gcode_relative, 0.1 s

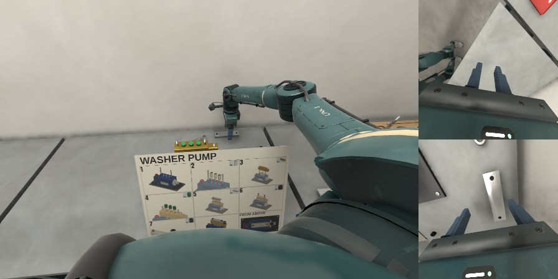R 574 -421 51, -1 0 -100, 90 -43 -1, 85. L 468 372 270, 0 1 -100, 100 0 0, 28. Base. Head -30 45. Camera 100 -40 589, 61 -35 -71, -50 -87 0

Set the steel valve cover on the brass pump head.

T1 G91 G1 X-0.1 Y0.0 Z-2.3
